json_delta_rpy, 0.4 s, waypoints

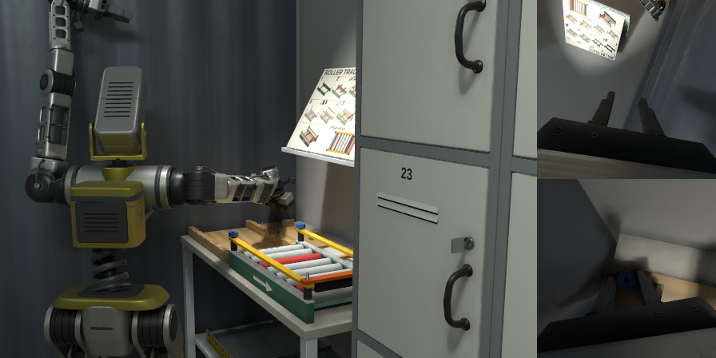R 669 -438 24, 36 -25 -90, -56 -83 0, 38. L 312 44 757, 40 -87 -28, 88 45 -13, 41. Camera -1574 -544 551, 98 8 -16, 7 -100 -1

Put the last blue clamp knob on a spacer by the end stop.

{"right": {"position": {"x": -0.1, "y": -0.2, "z": 0.0}, "rotation": {"roll": 0.0, "pitch": 0.0, "yaw": 0.5}, "grip": 0.00}, "left": {"position": {"x": 0.0, "y": 0.1, "z": 0.0}}}
